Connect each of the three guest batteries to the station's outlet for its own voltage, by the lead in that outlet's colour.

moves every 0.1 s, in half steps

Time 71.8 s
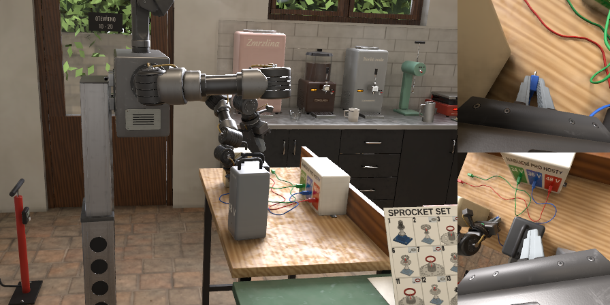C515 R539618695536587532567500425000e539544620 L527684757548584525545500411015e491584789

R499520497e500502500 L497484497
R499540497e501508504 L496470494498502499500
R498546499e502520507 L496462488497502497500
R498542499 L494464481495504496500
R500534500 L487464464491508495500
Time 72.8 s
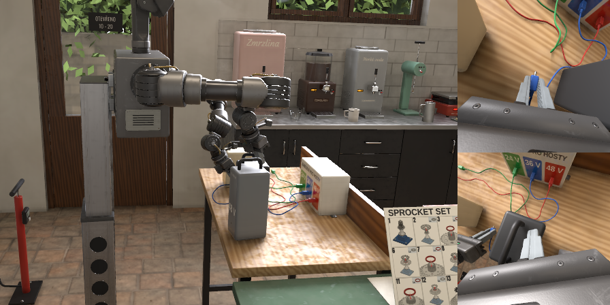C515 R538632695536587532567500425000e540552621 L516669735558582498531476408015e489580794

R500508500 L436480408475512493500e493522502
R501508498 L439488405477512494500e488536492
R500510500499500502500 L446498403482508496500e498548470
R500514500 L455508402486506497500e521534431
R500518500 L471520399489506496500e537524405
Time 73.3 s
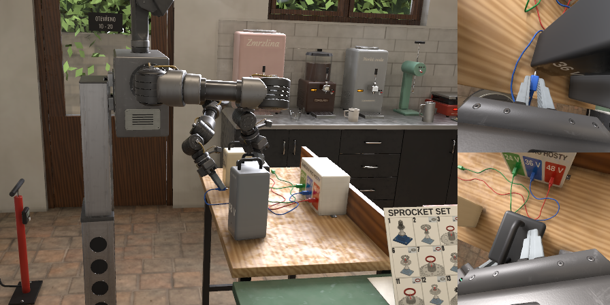C515 R538632695537587532566500425000e539552620 L500667710560577478522458412015e489589787

R501522498 L489530408492506497500e528526406
R500526500 L513532437
R500530500 L529526464496502499500
R500532500 L523518489
hold
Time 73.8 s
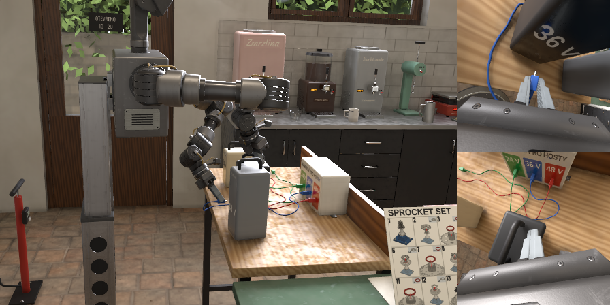C515 R538632695538587533566500425000e539553620 L502673695561574474518454413015e493593772

L506502502
L506500502500500500500
hold
L515502505500502500500
L533502514500504500500
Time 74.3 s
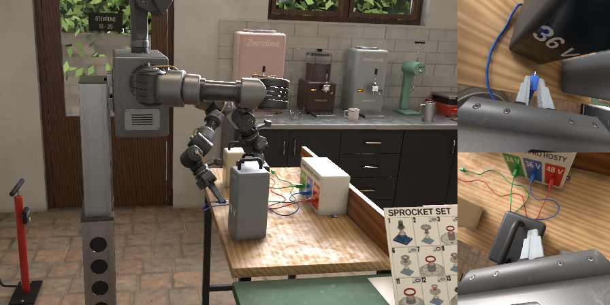C515 R538632695538586533566500425000e540553620 L502673695561574473517454413015e493593772

L544502519499506502500
L543502517
L535502510
L528502505502500501500
L526500505
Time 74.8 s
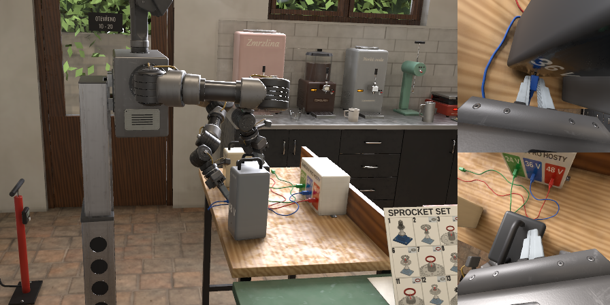C515 R538632695538586533566500425000e540553620 L511674698560575472515455412015e494590777

L526500505
L524500504
L526500505
L528500505499498496500
L526500505500498494500
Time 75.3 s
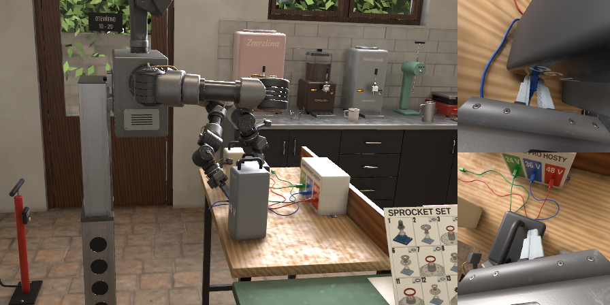C515 R538632695538586533566499425000e539553620 L512674698559576471515455412015e493589777

L524500504500496494500
L526500505
L528500505
hold
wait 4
L508502503501498498500
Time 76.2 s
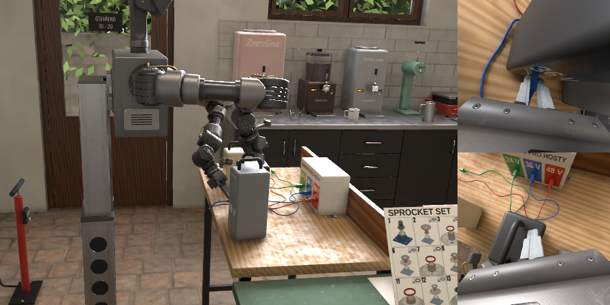C515 R538632695538586533566499425000e539553620 L512674698559575471515455412015e494589777

L508500503501496496515e493512502
Le493514502
hold
hold
hold
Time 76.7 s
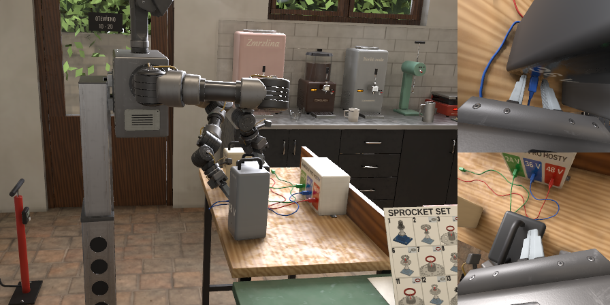C515 R538632695538586533566500425000e540553620 L513673698561574473515455412030e493591778

hold
hold
hold
L508504501
L508504501500500500500
hold
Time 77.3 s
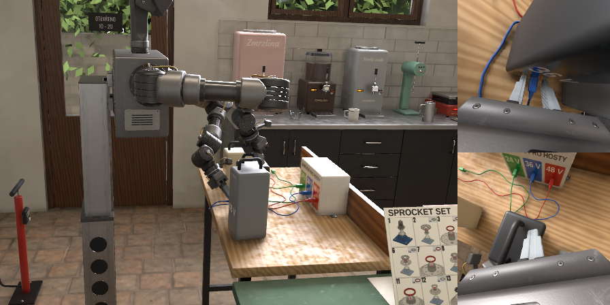C515 R538632695538586533566500425000e539553620 L513674698561574473515455412030e493591777

hold
R495486496499498502500 L496474518e484502535
R491444490500496500500 L483446537e474494563
R492416491500486500500 L465436558504502501500
R489420488497474501500 L453438570508504503500
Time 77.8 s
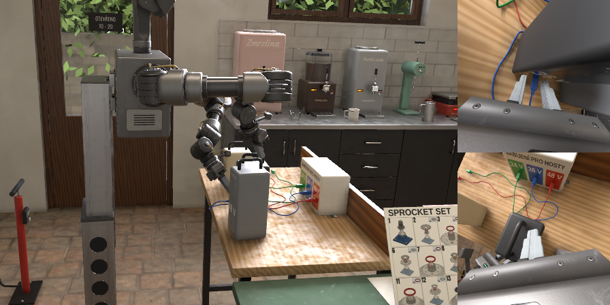C515 R538623694536587535570500429000e539545618 L510665705561575473515456411030e489589788

R499422478497468501500 L463442583509504503500
R510426470497468503500 L485446588511500506500
R518438472499472504500 L509448592513498506500
R518452479499478504500 L527448596513494505500
R508472488 L532448598513492505500e503386528
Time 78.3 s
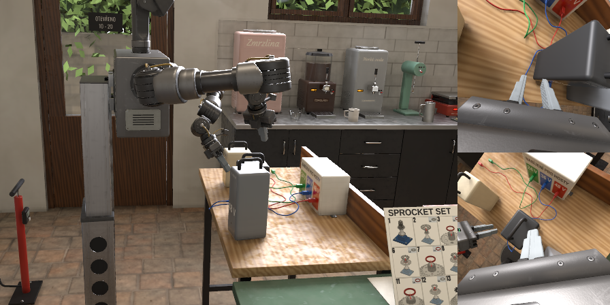C515 R540605687524588541586500449000e536535601 L507650728558579480516465408030e488568801

L533444596512490502500
L533440596512488502500
L533440594511484504500
L530438591513482505500
R503502497 L525436589513480505500
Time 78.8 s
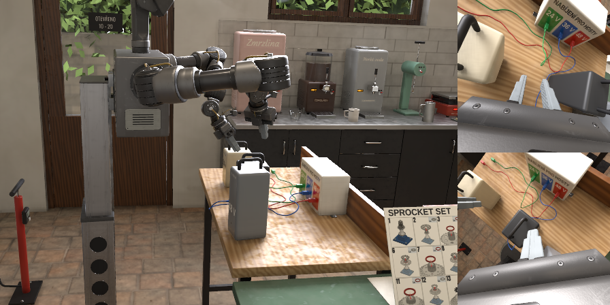C515 R539604687524588541587500450000e535534600 L516634753558581495528475407030e483542810

L518432589513476506500
L511430592513474506500e465426516
L504430594513470506500e464432513
L499432595514468509500
L497432594515468511500
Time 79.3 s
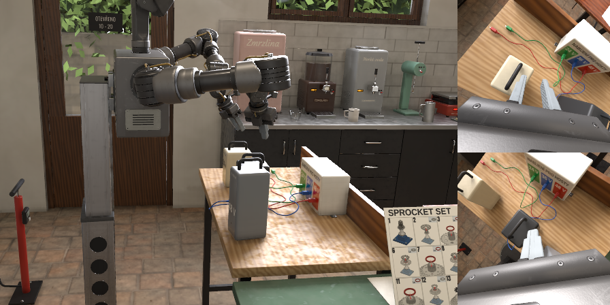C515 R540604687524588541587500450000e535534600 L519615777551584517550487414030e473522814

R501500498 L498436592513468511500e465434497
L499450578513472511500e478446490
L502466562512480508500e488466492
L502484537507488504500
hold
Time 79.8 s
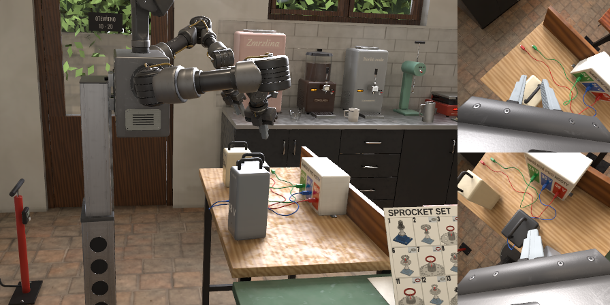C515 R540604687524588541587500450000e535534600 L519604795540585535567499426030e467511814

hold
hold
hold
hold
L498498499
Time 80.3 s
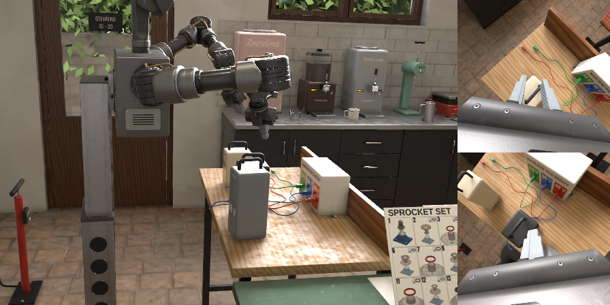C515 R540604687524588541587500450000e535534600 L519604795539585536568499426030e467511813

L496498499
hold
hold
hold
B500500494
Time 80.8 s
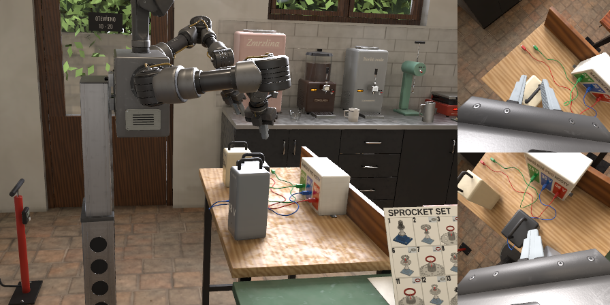C515 R540604687524588541586500450000e535534600 L518604794539585535568499426030e467511813

B500500480
L501500498 B500500463
R500500494 B500500448
L503498491 B500500438
R501500492 L503498492502502501500 B500500434
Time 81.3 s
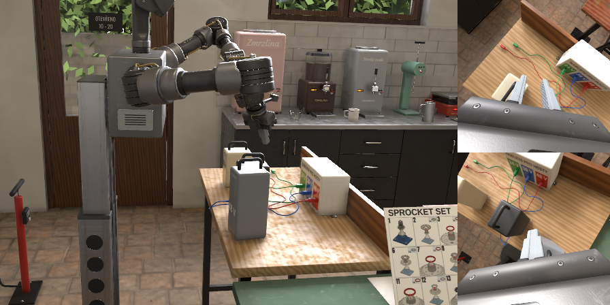C515 R539604664530588536576500436000e522534582 L537604774545585528554499416030e487511803

B500500435
L497500501500500500500 B500500442
B500500453
L498500506 B500500468
R501500504 B500500486
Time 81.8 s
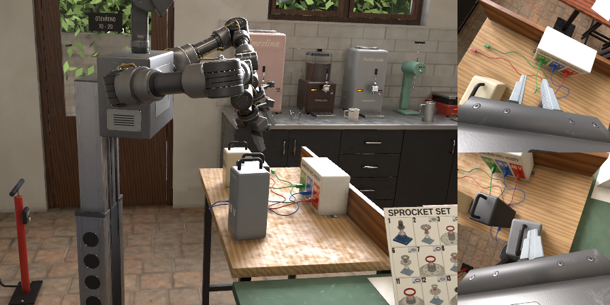C515 R534604642536588531564500423000e501534562 L551604750549585520538500407030e509511786

R502500507 L498500506
hold
hold
L500500500
hold
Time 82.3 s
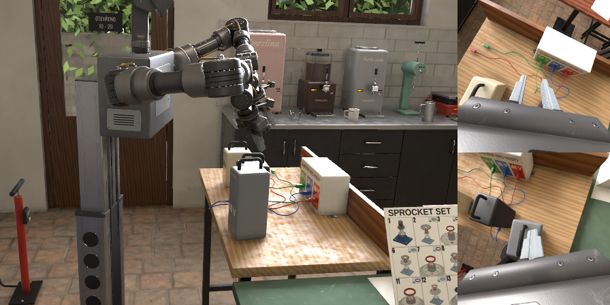C515 R534604643536588530564500423000e500534562 L551604751549585520538500407030e510511786

hold
hold
hold
R498518506500498500500 L508520526
R497534508500496500500 L519542551499498497500
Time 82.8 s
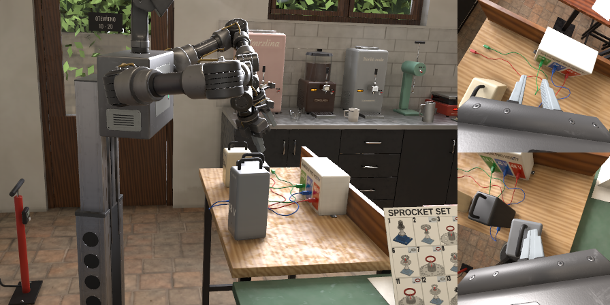C515 R534606643536588531565500424000e501535562 L552606754549585520538500408030e509512788

R500528506 L524560572499492497500
L527566581499486497500
L523566586498480499500e486574554
R498500499 L516564588500474500500
L512564589503468499500e490566535
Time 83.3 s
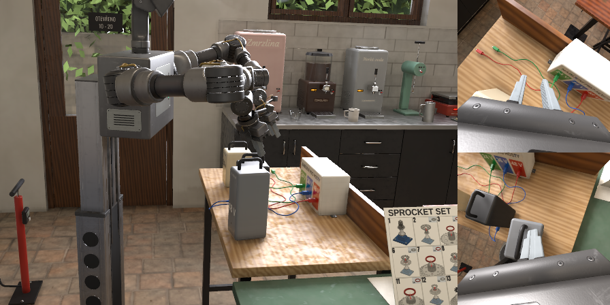C515 R534608644536588531565500424000e501538563 L558624776546585528554499416030e506530802

L510562588503464499500e493566527
L505564590500462500500e493554521
L501562589500464500500e492544516
L496562587500464500500e492556518
L491560588501462498500
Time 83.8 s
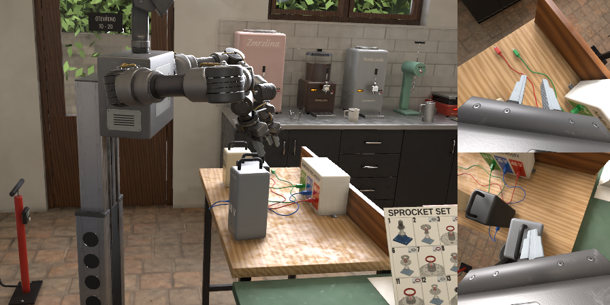C515 R534608644536588531565500424000e501538563 L559641800533585542579500439030e504545808

L485560588501462498500
L484558583501464498500e489546513
L482556578501464498500e487550513
L480554571501464498500e496546501
L478550564500462500500e501536496
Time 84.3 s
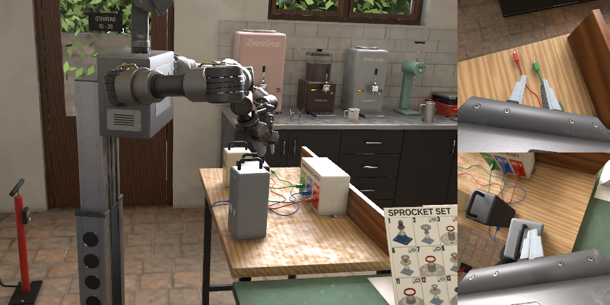C515 R534609644536588531565500424000e501538563 L554656821518584551595499469030e502558810

L481542557500462500500e508530488
L481538549500464500500
L481536542500464500500
L483534537500462500500
L485528531502464501500
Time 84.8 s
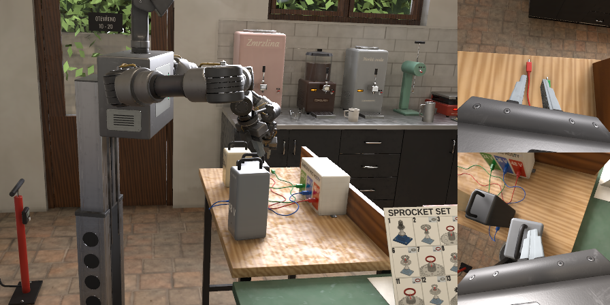C515 R534608644536588531565500424000e501538563 L550666833499584554600499503030e505567805

L487524525501470503500
L492516516499476502500
L495508509500486500500
hold
hold
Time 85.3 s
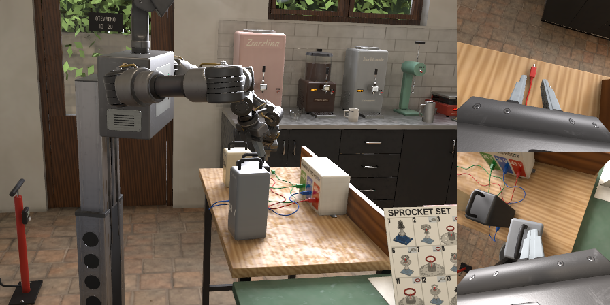C515 R534608644536588531565500424000e501538563 L548669836491584553598500518030e508572800

hold
hold
R500500500
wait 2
L502498501
hold
L500500500
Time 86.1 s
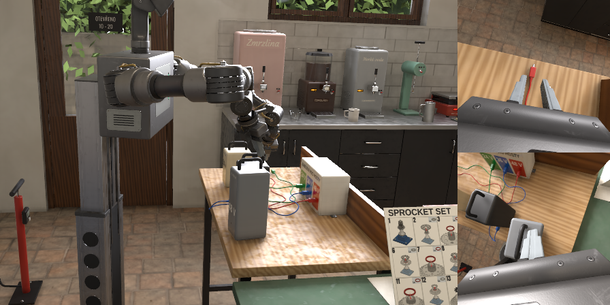C515 R534608644536588531565500424000e501538563 L549669837491584553598500517030e508572800

hold
L496514505
L494536517502502501500
L491554526
L492558531
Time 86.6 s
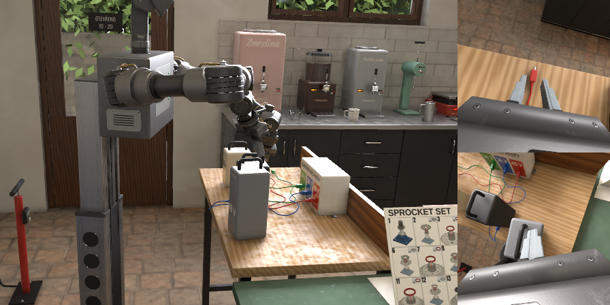C515 R534608644536588531565500424000e501538563 L547677841491584554599500517030e508578797

L495550528
L498536518
L499520510
L499508504
L498502499500502500500
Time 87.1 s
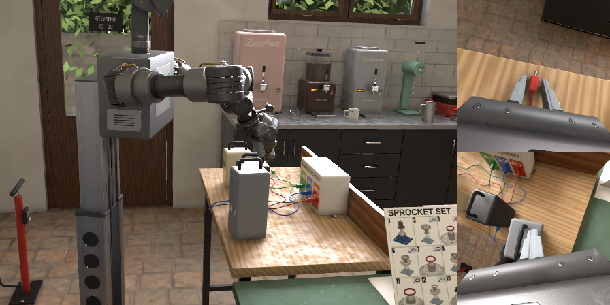C515 R534608644536588531565500424000e501538563 L546684844491584554599500517030e508587792

hold
hold
hold
L500498500500500500470
hold
hold
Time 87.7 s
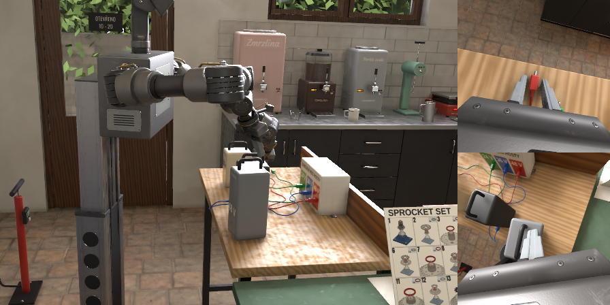C515 R534608644536588531565500424000e501538563 L547684844491584554599500516022e508587793

hold
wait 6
L499502502
hold
hold
hold
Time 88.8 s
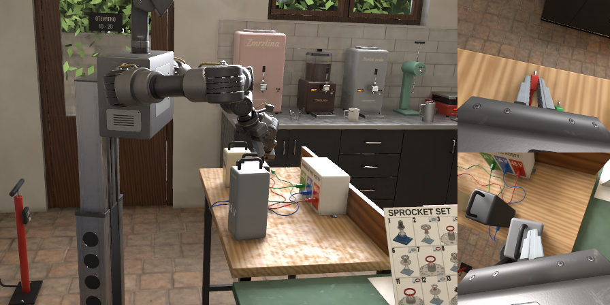C515 R534608644536588531565500424000e501538563 L547684844491584554599500516015e508587792

R499520502 L500478494500502500500
R499540502 L503452486500508500500
R500546500 L507426468500518500500
R499542497 L509414448498528499500e479406562
R499534497 L509414436498534499500e479416550
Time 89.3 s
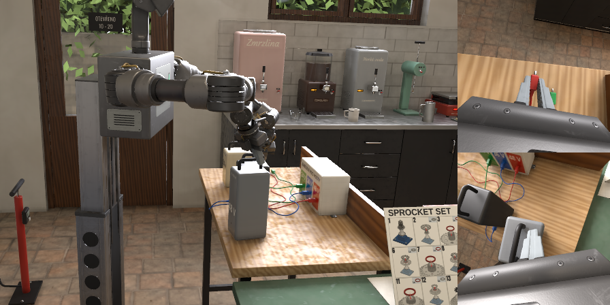C515 R534617644535588531566500424000e502545563 L548671838499584555600500503015e504571805

R499526497 L509420429500538500500e481432536
R500516500 L511428425500538500500e481444530
R499510502 L509434425498538499500e484452522
R499508502 L510440421498538499500
R498508499 L507444418497538497500
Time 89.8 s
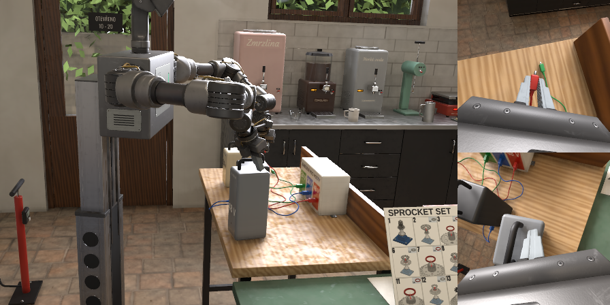C515 R534622644536588531565500424000e503549563 L550652818518584551595498469015e500556812

R499508497 L507450412497536497500
R501506498 L504456406495536496500
R501510498 L505466400494536494500
R501514498 L499474396494536494500e511486491
R501518498 L494486392492536493500e513488486
